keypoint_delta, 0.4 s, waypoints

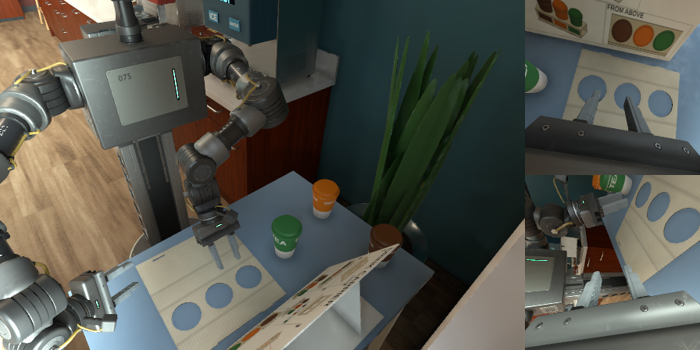R -294 653 416, 40 38 83, 23 84 -49, 41. L -79 721 513, 31 85 -42, -80 0 -60, 43. Base. Camera 819, 1 64 77, 100 -2 0

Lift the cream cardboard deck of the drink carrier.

R500500500501500500501500500 L530571459459529554459529553 B500500500
